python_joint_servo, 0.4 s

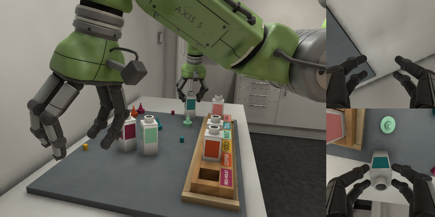R joints 1 -6 56 70 102 150 94, 517 -266 111, 7 -25 -97, 96 27 0, 43, tips 18 -29 147, 18 30 147, -18 30 147, -18 -30 147. L joints 20 12 64 47 127 139 -9, 596 383 207, 23 8 -97, 42 89 18, 55, tips 18 36 147, 18 -36 147, -18 -36 147, -18 35 147. Torso joints 742. Base. Camera 403 652 355, 23 -92 -31, -97 -25 2
right.servo_j([0.015, -0.112, 0.972, 1.218, 1.784, 2.625, 1.646])
right.gripper.move(0.043)
right.move_thumb(0.018, -0.029, 0.147)
right.move_index(0.018, 0.030, 0.147)
right.move_middle(-0.018, 0.030, 0.147)
right.move_ring(-0.018, -0.030, 0.147)
left.servo_j([0.345, 0.214, 1.110, 0.818, 2.212, 2.425, -0.165])
left.gripper.move(0.055)
left.move_thumb(0.018, 0.036, 0.147)
left.move_index(0.018, -0.036, 0.147)
left.move_middle(-0.018, -0.036, 0.147)
left.move_ring(-0.018, 0.035, 0.147)
torso.move(0.742)
base.move(0.000, 0.000, 0.000)

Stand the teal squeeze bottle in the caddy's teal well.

right.servo_j([0.015, -0.107, 0.960, 1.227, 1.781, 2.629, 1.642])
right.gripper.move(0.024)
right.move_thumb(0.018, -0.022, 0.145)
right.move_index(0.018, 0.019, 0.144)
right.move_middle(-0.018, 0.019, 0.144)
right.move_ring(-0.018, -0.019, 0.144)
left.servo_j([0.345, 0.211, 1.127, 0.801, 2.216, 2.419, -0.161])
left.move_thumb(0.018, 0.035, 0.147)
left.move_ring(-0.018, 0.036, 0.147)
torso.move(0.741)
